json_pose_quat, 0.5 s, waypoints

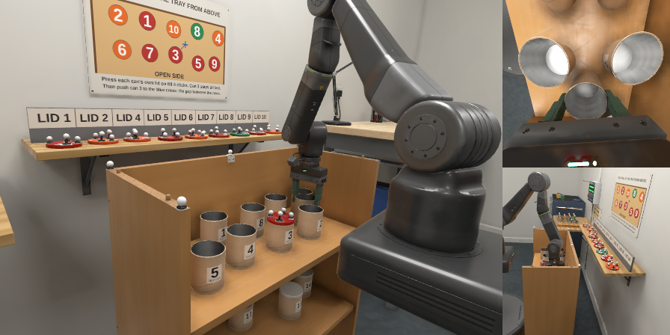R 445 -206 77, 0 0 -100, 100 4 0, 70. Base. Camera -37 589 390, 66 -72 -22, -73 -68 4
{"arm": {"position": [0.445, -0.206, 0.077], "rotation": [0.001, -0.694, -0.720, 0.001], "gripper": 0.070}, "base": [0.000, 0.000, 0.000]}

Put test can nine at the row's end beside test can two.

{"arm": {"position": [0.383, -0.242, 0.095], "gripper": 0.063}}
